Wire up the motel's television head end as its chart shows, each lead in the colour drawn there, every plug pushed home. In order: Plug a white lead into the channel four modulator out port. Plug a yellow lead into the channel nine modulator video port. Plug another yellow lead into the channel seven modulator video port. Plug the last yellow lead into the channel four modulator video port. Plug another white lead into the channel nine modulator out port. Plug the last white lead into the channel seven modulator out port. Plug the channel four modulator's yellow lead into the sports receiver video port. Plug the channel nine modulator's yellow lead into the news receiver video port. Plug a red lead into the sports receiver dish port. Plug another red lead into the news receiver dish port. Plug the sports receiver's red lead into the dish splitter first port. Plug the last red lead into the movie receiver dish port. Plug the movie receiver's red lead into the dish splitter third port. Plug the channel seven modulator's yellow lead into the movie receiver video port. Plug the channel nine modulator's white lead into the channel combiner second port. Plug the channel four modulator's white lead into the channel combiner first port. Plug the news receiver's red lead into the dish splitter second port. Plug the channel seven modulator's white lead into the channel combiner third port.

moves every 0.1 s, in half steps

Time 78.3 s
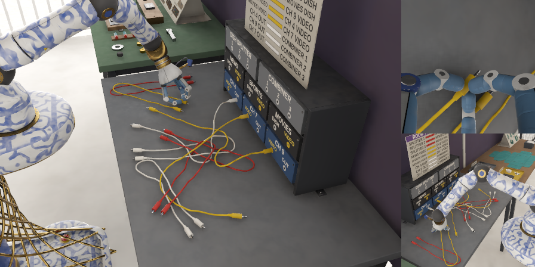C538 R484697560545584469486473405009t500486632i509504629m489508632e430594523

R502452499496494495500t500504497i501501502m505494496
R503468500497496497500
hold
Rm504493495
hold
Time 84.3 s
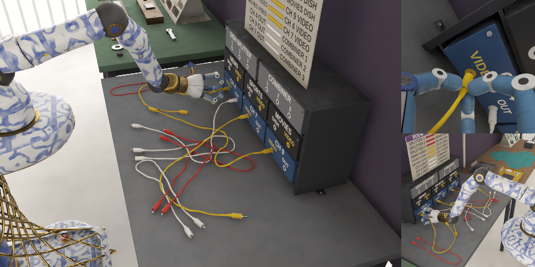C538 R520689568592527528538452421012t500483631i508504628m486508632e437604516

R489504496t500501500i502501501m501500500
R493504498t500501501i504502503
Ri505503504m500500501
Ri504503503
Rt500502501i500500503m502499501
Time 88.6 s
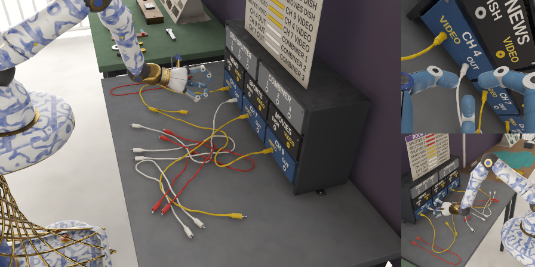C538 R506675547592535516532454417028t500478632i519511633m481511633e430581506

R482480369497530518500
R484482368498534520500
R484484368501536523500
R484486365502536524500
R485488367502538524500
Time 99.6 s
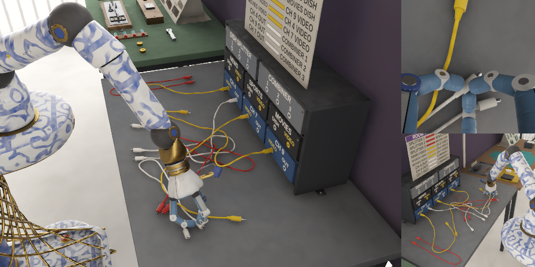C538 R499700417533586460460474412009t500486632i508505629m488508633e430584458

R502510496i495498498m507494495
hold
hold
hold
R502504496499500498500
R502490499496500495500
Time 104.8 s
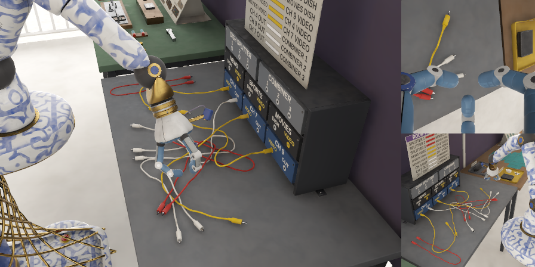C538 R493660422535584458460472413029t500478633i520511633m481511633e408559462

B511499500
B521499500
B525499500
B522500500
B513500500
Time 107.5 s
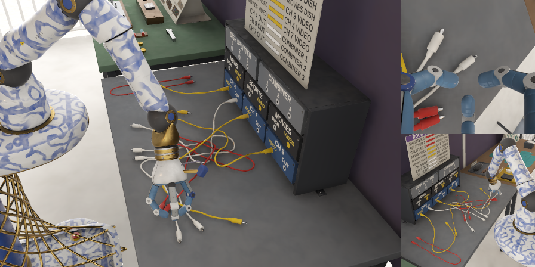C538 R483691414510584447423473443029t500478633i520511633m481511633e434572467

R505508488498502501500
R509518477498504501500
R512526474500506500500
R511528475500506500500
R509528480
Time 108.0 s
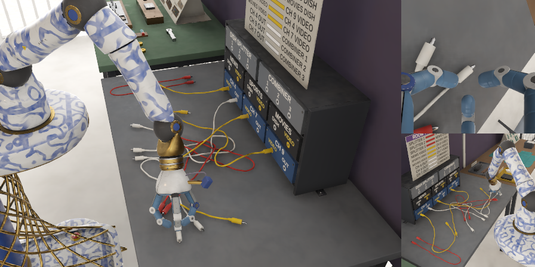C538 R485696409508584446421472446029t500478633i520511633m481511633e437578464

R507526486
R503522495
R502516499
R500512500
Rt500500501i497498500m503498500
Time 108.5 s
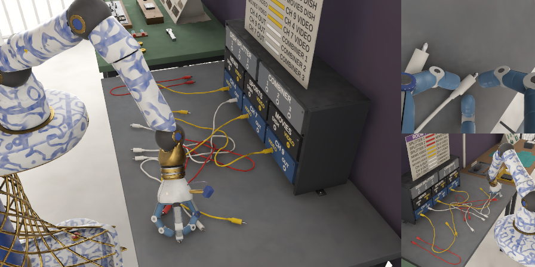C538 R486700407508584446420473446027t500480632i520511633m481511633e439582462

Rt500502501i495497500m505497500
Rt500503501
Rt500503501i495497500m505497500
R500506500t500503501i495497500m505497500
Rt500503501i495497500m505497500
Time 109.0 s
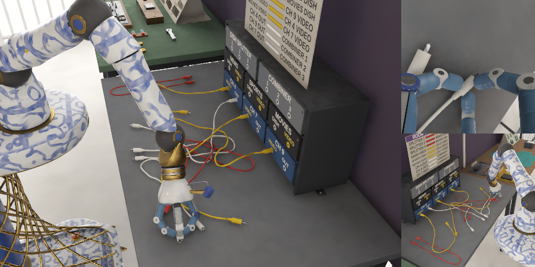C538 R486700407508584446420473446015t500485632i514508633m487508633e439582462

Rt500499500i499500499m501499499
Rt500501498i495498497m504498497
Rt500502498i494497496m505497496
Ri495497497
R500506500m504497497
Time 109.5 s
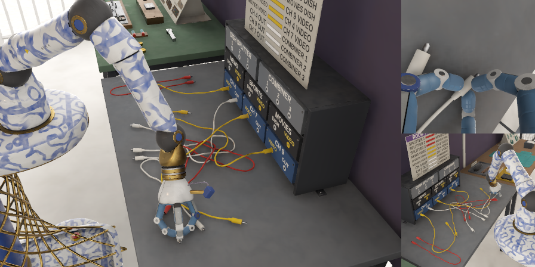C538 R486700407508584446420473446012t500485632i511506631m488507633e440582462

Rt500503498i498498499
Rm505496496
hold
Rt500504497i497498500m506494495
R500492500m507494494
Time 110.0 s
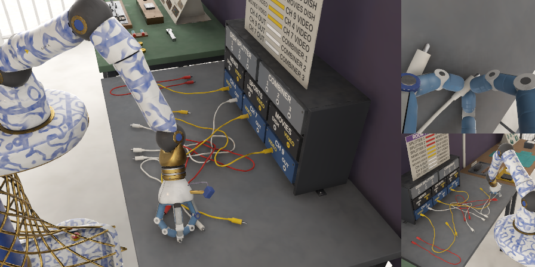C538 R486700407508584446420473446011t500486632i510505630m489507633e440583462

R501476502
R504458505500496500500t500505497m507493494
R506450508500492500500t500504497i500500501m505494495
R505466506
R501488502i500501501
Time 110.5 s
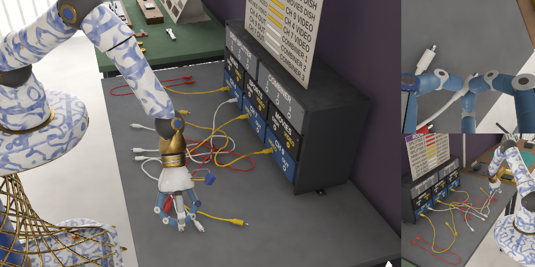C538 R487691408510584446422473443010t500485632i509505630m489507632e435576463

Rm505494495
hold
hold
hold
R509466511502488499500t500505496i501500501m505493494
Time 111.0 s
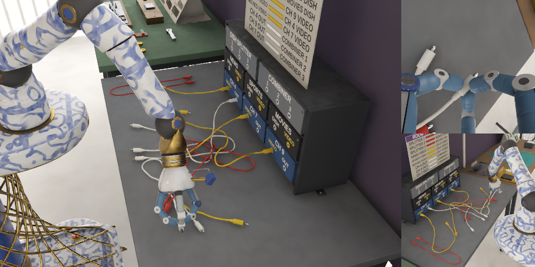C538 R488691409510584447423473442010t500485632i509505631m489507632e435576462

R518434521504474499500
R524424529507464499500t500506496m505492494
R531430534509458498500i500500501m506492494
R537444542512452498500t500507495i498499500m507492493
R541458549513446500500t500508495m508491492
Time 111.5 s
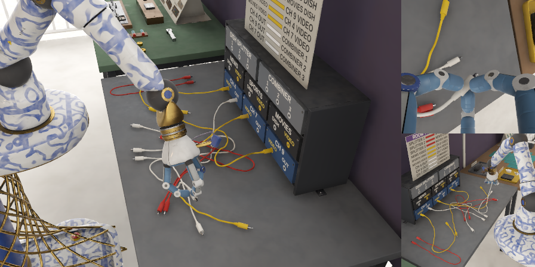C538 R496672419530587460450478416010t500485632i510505631m488506632e422564460

R546476552513440500500
R549492556513434500500t500507495
R547506557510430499500
R546516555509430498500
R551520551507430496500
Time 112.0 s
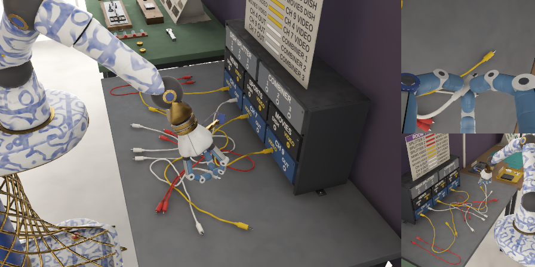C538 R509673434545589490509485402010t500485632i510505631m488506632e416568444

R553524547505432493500
R554526543501438486500i499499501
R559528542500444479500e512584446
R569532542500450472500
R577536540499458464500
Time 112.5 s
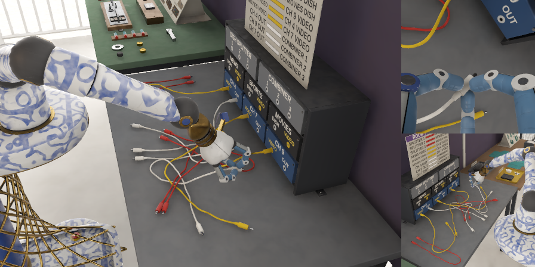C538 R527679447557580516555477419010t500485632i509505632m488506632e418590427

R582540539498468460500
R582540536499480459500
R574536529502492465500
R560532522501502473500
R545526517500506484500
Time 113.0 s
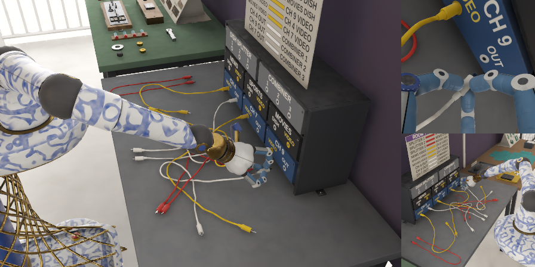C538 R546688455576561523554461426010t500485632i510505632m488506632e428611427

R533520512501504492500
R518512503
Rt500506495i501499499m506492493
Rt500505496i501500500m505494495
hold
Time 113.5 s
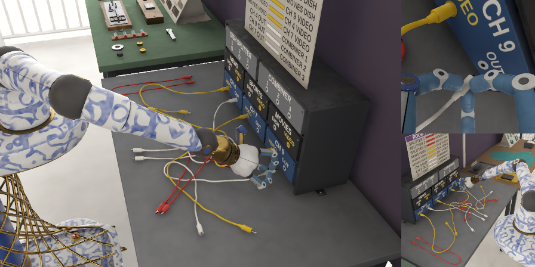C538 R550690456578559522552460425011t500485632i510505632m488506632e432613430

R500500500t500506496
R501498502
R508496504
R512496505
R514498507
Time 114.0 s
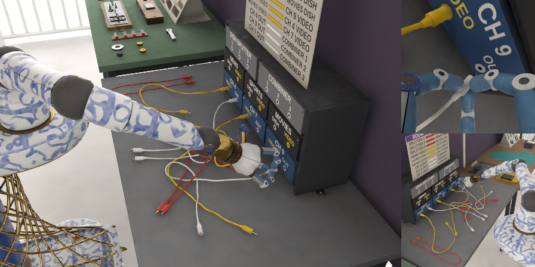C538 R551689456578559522552460425011t500485632i510505632m488506632e432614431

R515498506
R514498504
R510500502
R508502501
R507504496
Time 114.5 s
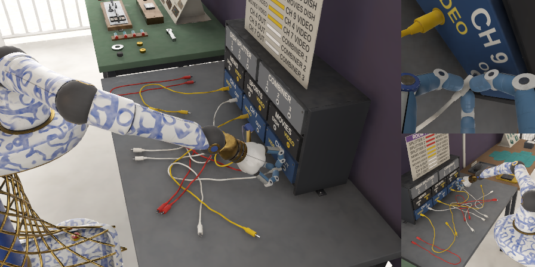C538 R555689457577559522552460425011t500485632i510505632m488506632e434617431

R505506496
R506504498
R507504499t500504497i498500498m504495496
R506504498t500505497i497499498m505495496e504502505
R507506499i496499497m506494495
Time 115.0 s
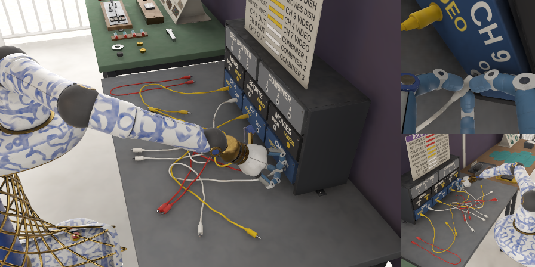C538 R556690456578559523552460425011t500485632i510505630m488506632e434620432

R509504498499500498500t500507496i495498497m507494494
R507502499503500487500i495498498m508493494
R503498503506498476500t500508495
R500494503510498471500i498500501
R500492503510500468500
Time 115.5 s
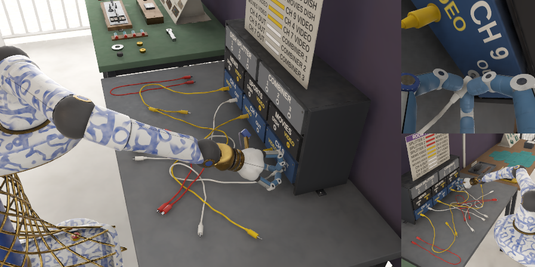C538 R556690456586544526546455423009t500485632i507503629m488505632e431625429

R501490504510500468500
R499490506507500471500
R501492504505500481500t500507495i497499497m508494494
R504496502
R505496503i499499499
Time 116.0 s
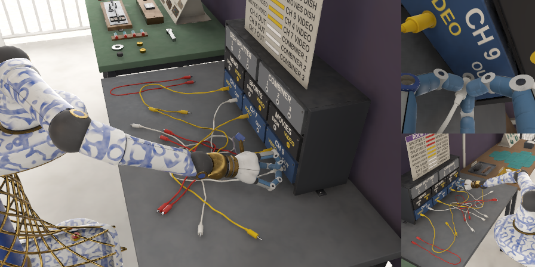C538 R556688457592528527538452421008t500485631i505503628m488506632e428633426

R507494505
R508496504
R508500504
hold
hold
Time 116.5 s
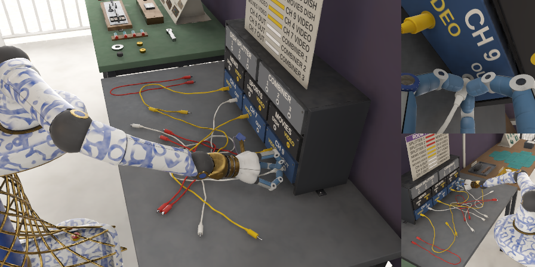C538 R557688457592528527538452421008t500485631i506503628m488506632e429633426

hold
R504498502t500504498m504497497
R501498502t500499500i499500500m501500500
R494500499i501501500m499500500
R487504497t500498500i502501500m498501500
R483508496t500498500i503502500m498501500
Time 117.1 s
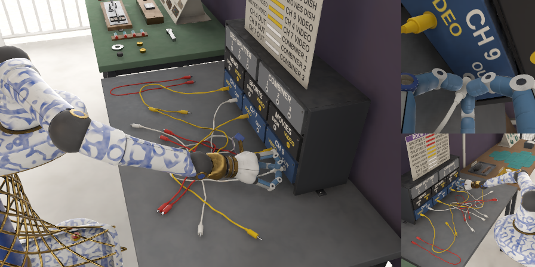C538 R555688457592528527538452421010t500483632i506504628m487507632e428633426

R483506496t500501500i501500500m500499500e488506489
R489504496t500501500e491504492
R492502496t500502500i501501501m501500500e492502494
Ri502501501e497502497
R498502501i503502501
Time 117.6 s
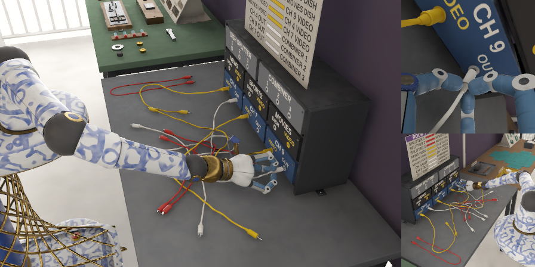C538 R553689456592528527538452421011t500484631i508505629m487507632e426633424

Ri504502502m499501500
Rt500502501i501501503m502499500
Rt500504501i499500503m504498500
Rt500504501i498499502
Rt500505501i497498501m504498501
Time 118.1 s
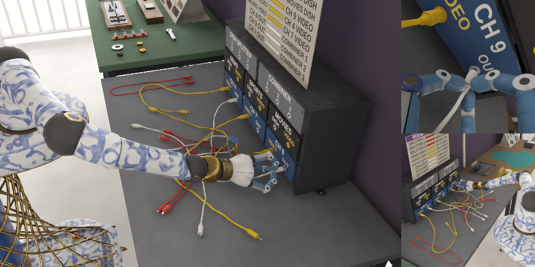C538 R552690456592528527538452421008t500488633i510506633m490506632e426633424

Rt500499500i501500500m504498500
Rt500502498i497498498m502499498
Rt500506495i492495494m507496493
Rt500508495i490495493m509495492
R500498500
R503496500
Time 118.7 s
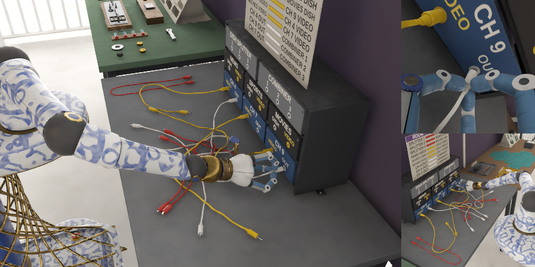C538 R552689456592528527538452421008t500488633i510506632m490506633e426633424

R506494501i491494493
R508494504i490494493
R512496505t500509494i489493492m511494491
R515498506i488493491m512493490
R518498506t500510494i487492490m513493490
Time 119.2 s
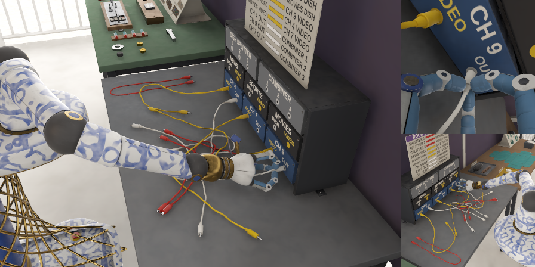C538 R553689456592528527538452421008t500488632i510506632m490506632e426633424

R521500506
R521500506m513493490
R517502504
R515504506
R512502505
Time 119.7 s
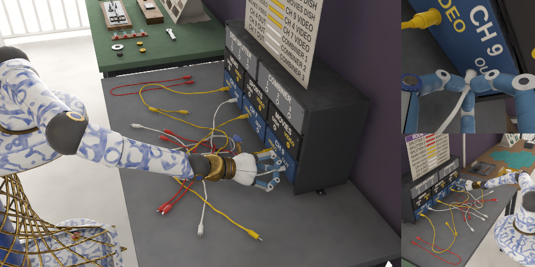C538 R554689456592528527538451421008t500487632i510506632m490505632e427634425

R508500504
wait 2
Rt500508495i490494493m510495493
Rt500503499i496498498m504498498
Rt500499500i501500500m499500500
Rt500498500i501501500m499501500
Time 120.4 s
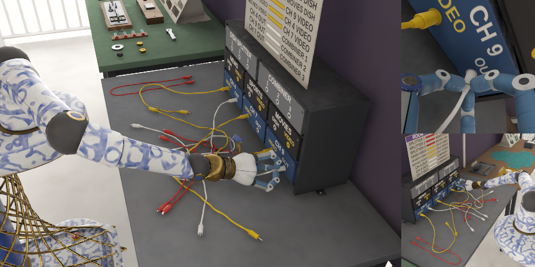C538 R554689456592528527538451421008t500487632i510505632m490505632e427633425

Rt500498500i502501500m498501500
Rt500497501i503502500m497502501
Rt500495501i504502500m496503501
hold
Rt500498500m497502500
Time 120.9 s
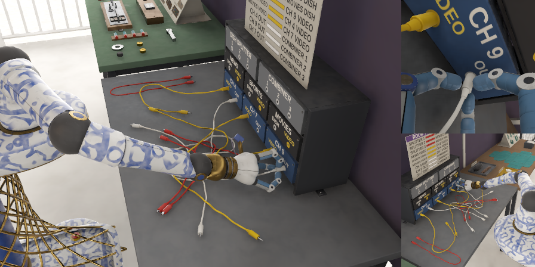C538 R556689457592528527538452421018t500482632i514508632m486508632e428634426

Ri502501501
R497500500t500499500i503502501m497502500
R489494496t500497501i504503501m497502501
R476486494
R464474488m498501500
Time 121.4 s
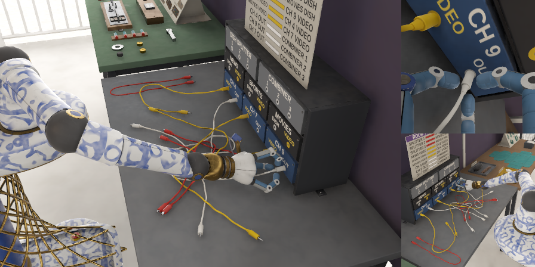C538 R553688456592528527538451421026t500479633i518510633m482510633e426631424

R457464486501500502500t500499500m499501500e468452472
R453452484497500513500i501500500e471416480
R450444484493498526500e476376496
R447444487488498539500e483360517
R447450484486500546500
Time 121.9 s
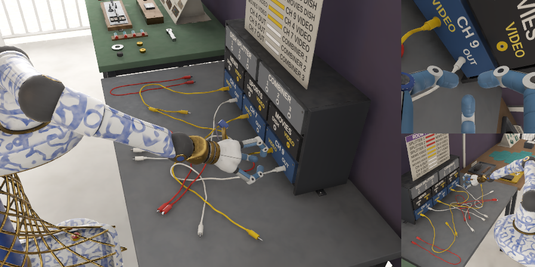C538 R540676452586544525546455423028t500478633i519511633m481511633e419604422

R447454484485500551500
R449458485485500551500e483418530
R450460484487500550500e489436530
R453462487487500547500
R454464486489498540500
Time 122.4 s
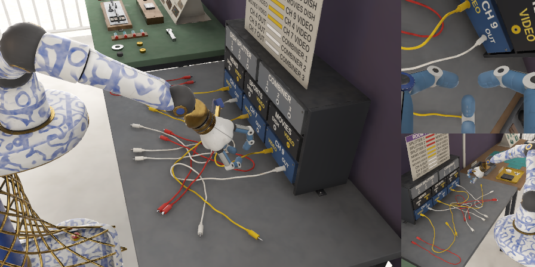C538 R525666447558579517562469428028t500478633i519511633m481511633e415583430

R459468488491498533500
R463472490493500526500
R471478493495500519500
R482486494496500511500
hold
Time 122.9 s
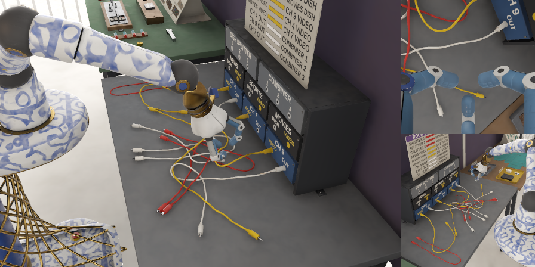C538 R515660445541590512568478430028t500478633i519511633m481511633e413577433

hold
hold
B496501500
B485502500
B474503500
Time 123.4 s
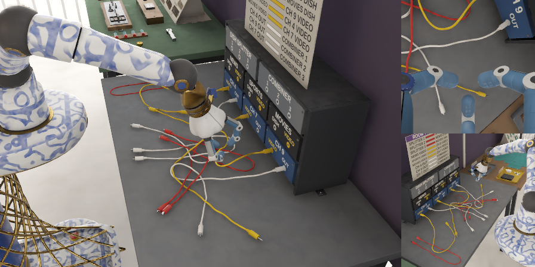C538 R513661445540591512568479430028t500478633i519511633m481511633e411577432

B472504500
B480503500
hold
hold
hold
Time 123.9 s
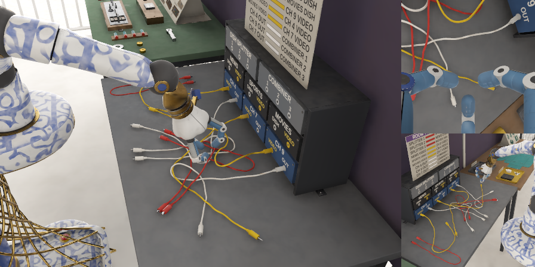C538 R505660443541591512568479430028t500478633i519511633m481511633e403577431

hold
hold
hold
hold
hold
hold
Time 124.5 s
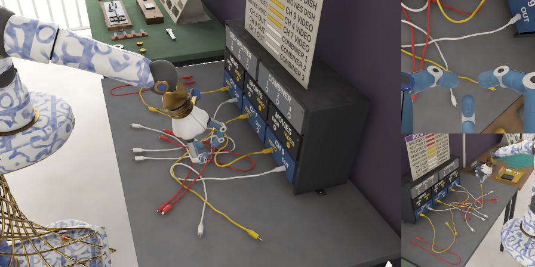C538 R504660443541591512568479430028t500478633i519511633m481511633e403577431

R500502503501504502500
R497506505504510505500
R493510511509516508500
R493514516512522511500e508508501
R491518518514528514500e511510501
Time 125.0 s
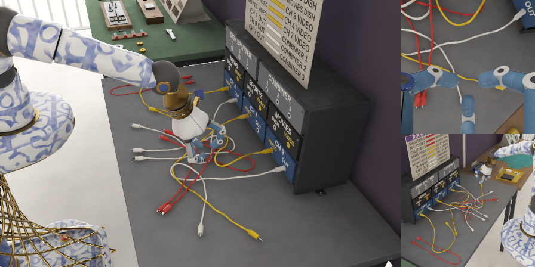C538 R503662445537592513560486421028t500478633i519511633m481511633e404578432

R490520522514536517500e514508504
R485524526517542520500e516508507
R480528529518548524500e519510507
R480528532517554527500e520510509
R480530535516560528500e523510512
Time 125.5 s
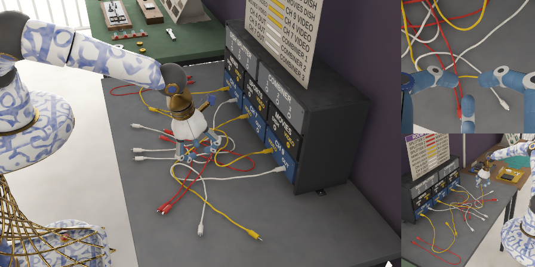C538 R498669453524596515523509403028t500478633i519511633m481511633e409580434

R475532536514564530500e524512514
R471532537513570534500e524514514
R470530538508574535500e526514515
R467530538504576536500e528514518
R464530538500578537500e529516520
